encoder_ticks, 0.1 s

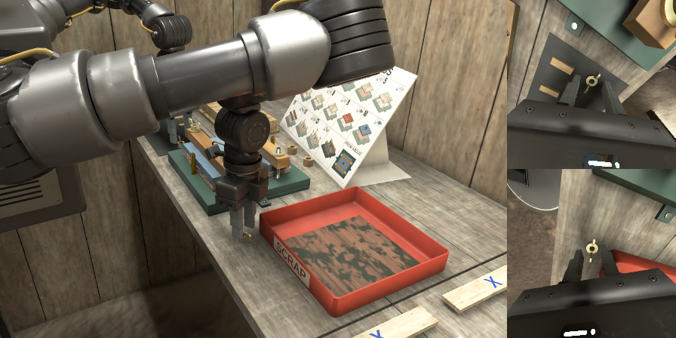R joints 105 21 -118 128 -64 -3 74, 402 -165 3, 0 0 -100, 88 48 0, 31. L joints 108 42 -124 121 -65 0 94, 446 298 5, 1 0 -100, -95 -32 -1, 41. Torso joints 678. Base. Camera 94 -754 488, 43 77 -47, 87 -49 0
3239,2292,708,3506,1315,2018,2891,31,3277,2524,639,3429,1311,2050,3119,41,678,0,0,2048

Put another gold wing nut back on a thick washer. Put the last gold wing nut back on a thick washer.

3217,2287,698,3495,1321,1998,2887,31,3256,2523,636,3421,1320,2031,3112,41,679,0,0,2048
